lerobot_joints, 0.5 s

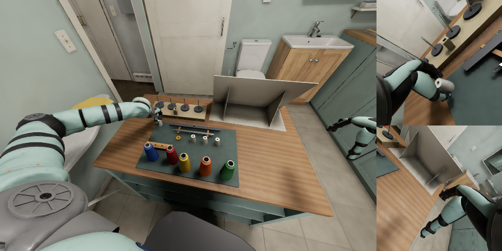R joints 102 95 -91 123 -120 61 -147, 488 -291 233, 0 0 -100, 99 15 0, 81, tips 13 -10 103, 18 89 104, 3 90 105. L joints 47 77 -55 99 62 -60 78, 543 393 42, -1 0 -100, -98 -22 1, 38, tips 13 -14 104, 18 -64 106, 3 -65 105. Torso joints 234. Base. Camera 143 31 556, 61 27 -75, 36 -93 -5
{"right_j1.pos": 101.7, "right_j2.pos": 95.2, "right_j3.pos": -91.4, "right_j4.pos": 123.0, "right_j5.pos": -120.5, "right_j6.pos": 60.5, "right_j7.pos": -146.6, "right_grip.pos": 100, "right_thumb_x.pos": 12.7, "right_thumb_y.pos": -10.4, "right_thumb_z.pos": 103.3, "right_index_x.pos": 17.8, "right_index_y.pos": 89.0, "right_index_z.pos": 104.3, "right_middle_x.pos": 3.4, "right_middle_y.pos": 89.6, "right_middle_z.pos": 105.3, "left_j1.pos": 47.2, "left_j2.pos": 76.8, "left_j3.pos": -55.2, "left_j4.pos": 98.9, "left_j5.pos": 62.5, "left_j6.pos": -59.8, "left_j7.pos": 77.6, "left_grip.pos": 47, "left_thumb_x.pos": 12.8, "left_thumb_y.pos": -13.9, "left_thumb_z.pos": 104.5, "left_index_x.pos": 17.9, "left_index_y.pos": -64.1, "left_index_z.pos": 105.5, "left_middle_x.pos": 3.4, "left_middle_y.pos": -64.5, "left_middle_z.pos": 105.1, "t1.pos": 233.6, "forward.pos": 0.0, "left.pos": 0.0, "turn_left.pos": 0.0}

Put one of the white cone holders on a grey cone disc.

{"right_j1.pos": 101.7, "right_j2.pos": 95.2, "right_j3.pos": -91.4, "right_j4.pos": 123.0, "right_j5.pos": -120.5, "right_j6.pos": 60.5, "right_j7.pos": -146.6, "right_grip.pos": 100, "right_thumb_x.pos": 12.6, "right_thumb_y.pos": -10.3, "right_thumb_z.pos": 103.3, "right_index_x.pos": 17.8, "right_index_y.pos": 89.0, "right_index_z.pos": 104.3, "right_middle_x.pos": 3.4, "right_middle_y.pos": 89.6, "right_middle_z.pos": 105.3, "left_j1.pos": 47.1, "left_j2.pos": 76.6, "left_j3.pos": -55.3, "left_j4.pos": 98.8, "left_j5.pos": 62.0, "left_j6.pos": -59.6, "left_j7.pos": 77.7, "left_grip.pos": 24, "left_thumb_x.pos": 12.8, "left_thumb_y.pos": -25.3, "left_thumb_z.pos": 104.5, "left_index_x.pos": 17.9, "left_index_y.pos": -58.1, "left_index_z.pos": 105.5, "left_middle_x.pos": 3.4, "left_middle_y.pos": -53.9, "left_middle_z.pos": 105.1, "t1.pos": 233.6, "forward.pos": 0.1, "left.pos": 0.0, "turn_left.pos": 0.0}
